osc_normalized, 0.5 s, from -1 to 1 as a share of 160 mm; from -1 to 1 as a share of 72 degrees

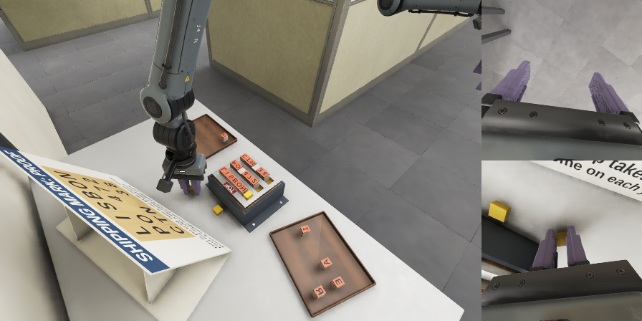R -56 -659 24, 0 0 -100, -91 -41 0, 19. L 532 -58 217, 0 0 -100, 0 100 0, 94. Camera 257 -915 561, -34 57 -74, 87 50 -2

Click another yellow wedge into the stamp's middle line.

[0.027, 0.009, 0.182, 0.001, 0.000, 0.020, 1.00, 0.000, 0.000, 0.000, 0.000, 0.000, 0.000, -1.00]
